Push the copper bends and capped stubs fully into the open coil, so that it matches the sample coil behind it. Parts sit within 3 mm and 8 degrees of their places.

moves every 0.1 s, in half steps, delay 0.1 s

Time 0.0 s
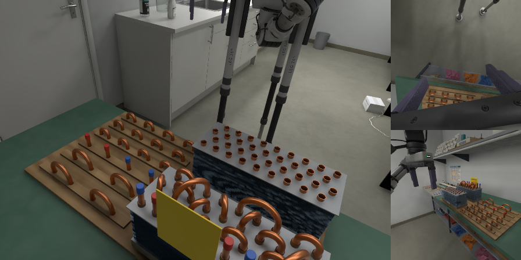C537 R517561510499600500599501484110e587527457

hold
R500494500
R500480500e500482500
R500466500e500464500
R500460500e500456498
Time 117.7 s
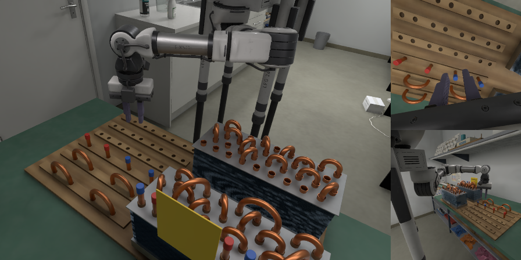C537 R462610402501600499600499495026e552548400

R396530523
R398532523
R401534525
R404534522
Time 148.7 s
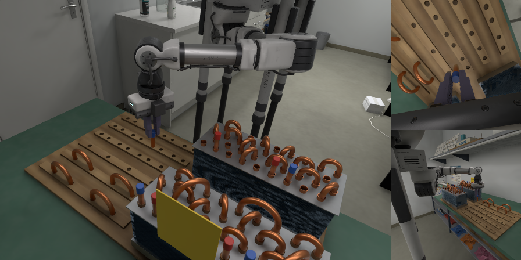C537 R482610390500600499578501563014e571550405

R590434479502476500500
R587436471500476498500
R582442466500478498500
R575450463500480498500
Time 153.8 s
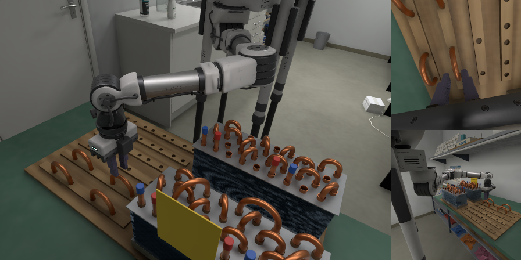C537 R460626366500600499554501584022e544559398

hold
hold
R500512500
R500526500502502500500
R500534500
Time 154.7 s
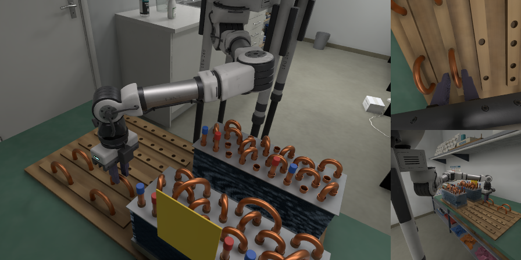C537 R460633366500600500555500584022e544563397

hold
R500498500500500500478
hold
R500500500
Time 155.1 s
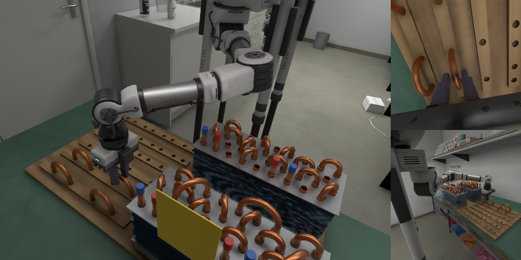C537 R460634366500600500555500584022e544563397

hold
hold
hold
hold
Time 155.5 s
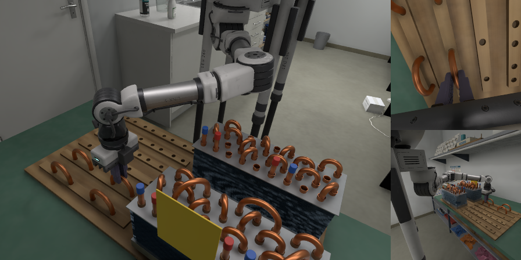C537 R460634366500600500555500584011e544563397

hold
R500482500
R502462502500498500500
R516440512500494500500
R530430526500488500500
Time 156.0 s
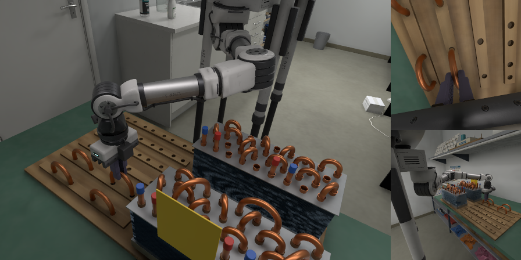C537 R460629366500600500554500584011e544561398

R546424540500484500500
R558424548500482500500
R566424551500480500500
R572426550502480500500
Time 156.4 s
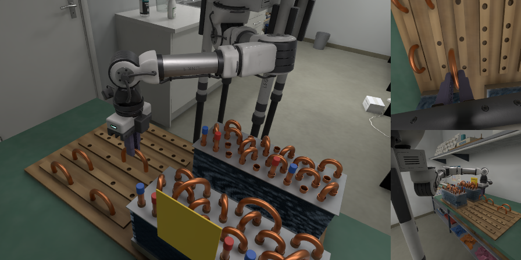C537 R472611376500600499542501591011e559549402

R574428550502480500500e576464533
R575428546502480500500
R579428541502478498500
R580428537502478498500
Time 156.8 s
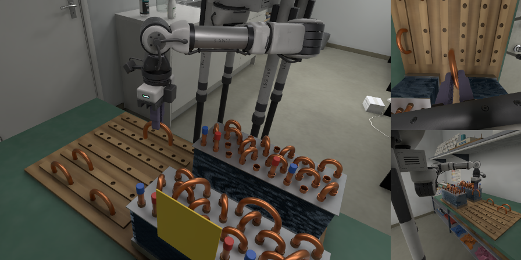C537 R488596386500600499529501596011e575541410

R585432530502480500500
R591438525502480500500
R597448516502480500500
R602456509502480498500
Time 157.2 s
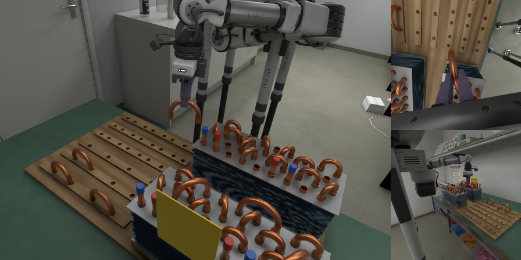C537 R504584391500600499516501599011e587536419

R607464497500480500500
R609472486500480500500
R609482474500480500500
R606490464502480498500
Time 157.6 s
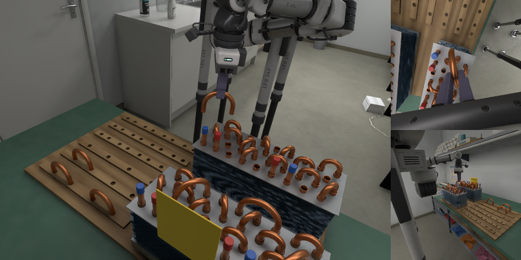C537 R526577390500600499502501600011e602536433

R602494453500480498500
R597494445500480500500
R594494438500480500500
R589494430500480498500
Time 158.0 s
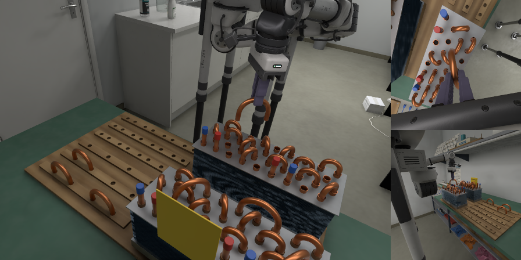C537 R547576380500600500487500599011e609538441

R584494425498480498500
R580496422498480498500
R577498418498480500500
R572506415500480500500
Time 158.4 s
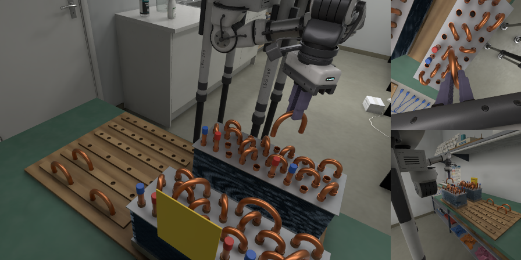C537 R565575364500600500473500596011e609539441

R565524418500480498500
R554544425498482498500
R537560446498484498500
R522566469498486498500
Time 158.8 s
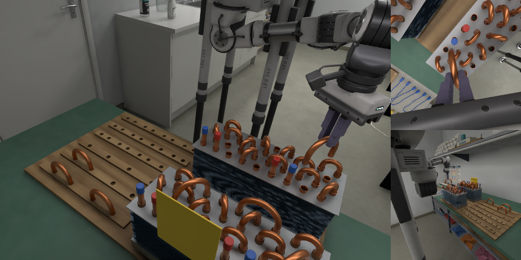C537 R578581349500600500460500592011e605542433

R508556487498490498500
R501538496
R498520498
R498506500
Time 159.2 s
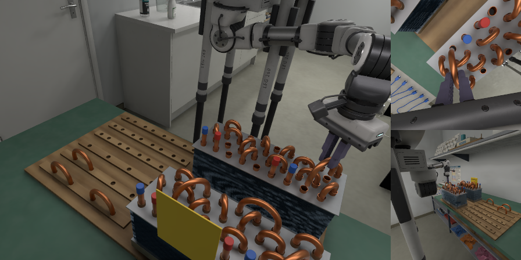C537 R580591346501600500455501589011e605547432

hold
hold
hold
R498508500500500502500
R498514502
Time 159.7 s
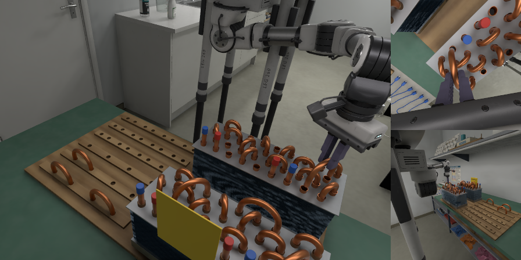C537 R580592346501600499455501589011e605548432

R500520502
R500520500
R500518500
R500514500
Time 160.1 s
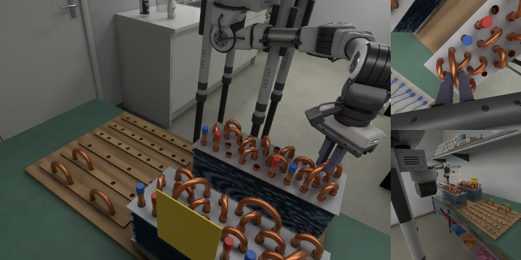C537 R580595346500600500455500589011e606550432

hold
hold
R500502500502500500511
hold
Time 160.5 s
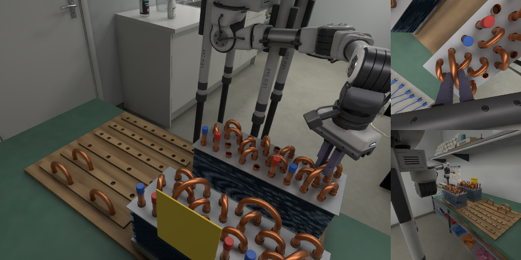C537 R580596346500600499455501589011e606550432

R500500500500500500500
hold
hold
hold
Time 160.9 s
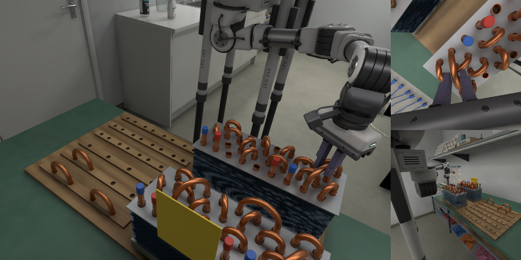C537 R580597346500600500455500589022e606550432

hold
hold
R500482500
R498464502
R489448510
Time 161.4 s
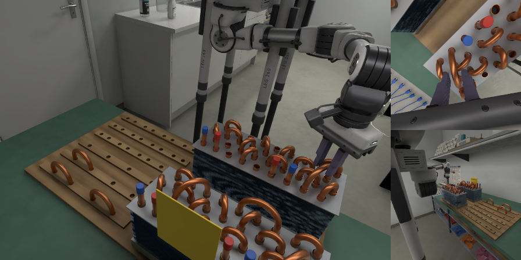C537 R580593346500600500455500589022e606548432

R474446518
R451456535500508500500
R427474551500516500500
R414490559500520500500
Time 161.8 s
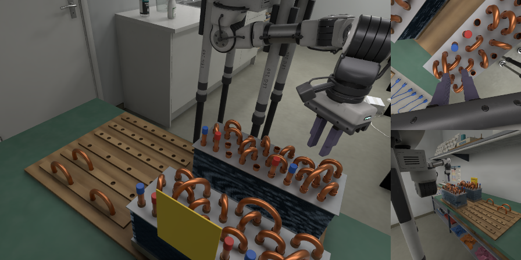C537 R570584353500600499460501591022e606544434

R407500558502522500500
R403506553502522500500
R398510547502524502500
R397510541500524502500
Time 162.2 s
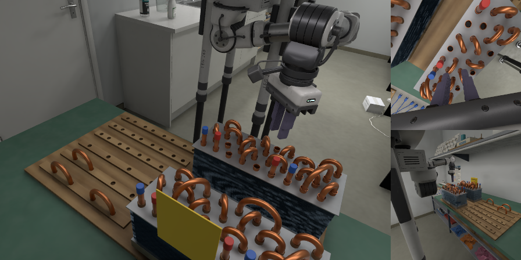C537 R553584363501600499472501596022e606543435

R398510537500522500500
R395508531500522500500
R393510526502524502500
R391514518502524502500
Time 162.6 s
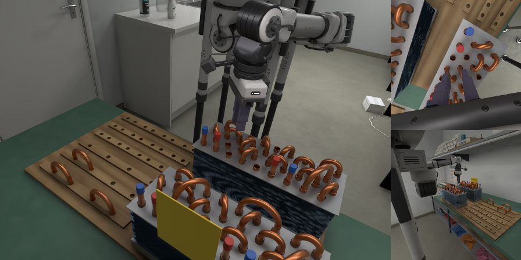C537 R528587371500600500491500600022e598542426

R393518512500524500500
R393522503500522500500
R394526497500522500500
R396534491500522502500
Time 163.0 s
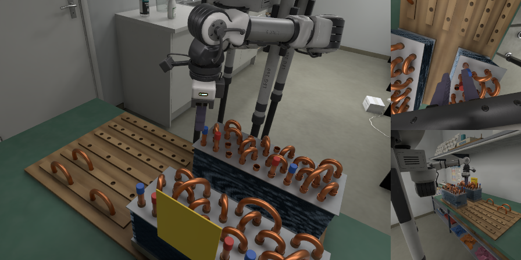C537 R508590372501600500506500600022e588543417

R399540484498524502500
R402544480498524500500
R405548475500524500500
R407550471500522502500
